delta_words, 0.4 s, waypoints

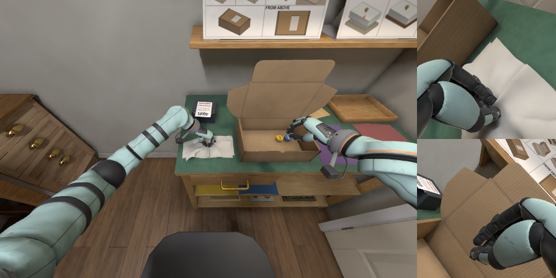R 263 334 285, -17 87 47, -31 -50 81, 2, tips 13 32 105, 18 47 105, 3 47 105. L -6 525 376, 5 100 1, -100 5 -1, 0, tips 12 -35 103, 17 -47 105, 4 -47 103. Base. Head 0 43. Camera 537, 0 79 62, 100 0 0

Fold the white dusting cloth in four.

R down 1 away 2 tipaway 1 close 1t500500500i500500501m500500500 L left 1 up 4 away 1 tipaway 0t503484493i500512495m500503499 B500501500 E499500
